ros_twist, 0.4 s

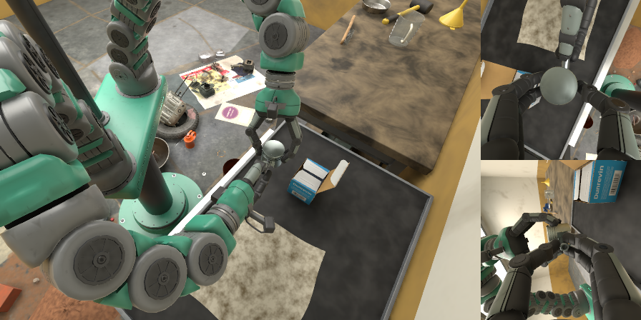R 528 -345 144, 50 82 -26, -12 -23 -97, 2, tips 0 -9 145, 12 10 146, -12 11 146. L 550 -295 140, -1 -47 -88, -95 28 -14, 42, tips 0 30 145, 12 -29 146, -12 -29 146. Camera 469 -631 606, 1 56 -83, 100 1 3

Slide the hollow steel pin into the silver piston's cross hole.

right_twist: {linear: {x: 0.004, y: 0.000, z: -0.005}, angular: {x: 0.17, y: -0.09, z: 0.00}}
right_gripper: {position: 0.000}
right_thumb: {thumb_x: 0.000, thumb_y: 0.000, thumb_z: 0.000}
right_index: {index_x: 0.000, index_y: -0.003, index_z: 0.000}
right_middle: {middle_x: 0.000, middle_y: 0.000, middle_z: 0.000}
left_twist: {linear: {x: 0.000, y: 0.000, z: 0.000}, angular: {x: 0.00, y: 0.00, z: 0.00}}
left_gripper: {position: 0.027}
left_thumb: {thumb_x: 0.000, thumb_y: 0.000, thumb_z: 0.000}
left_index: {index_x: 0.000, index_y: 0.000, index_z: 0.000}
left_middle: {middle_x: 0.000, middle_y: 0.000, middle_z: 0.000}
